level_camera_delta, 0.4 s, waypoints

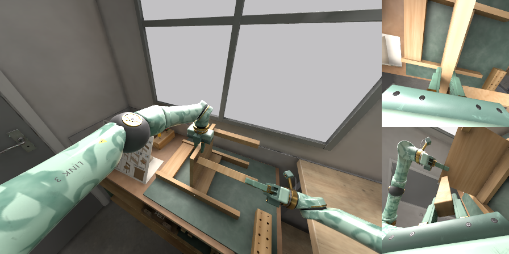R 227 475 280, -89 0 46, 26 82 51, 32. L 42 459 440, -1 100 -1, 89 0 -46, 20. Base. Head 3 36. Camera 734, 0 59 81, 100 0 0

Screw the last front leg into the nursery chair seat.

R500499501405499549490 L501500500500501500480 B500500500
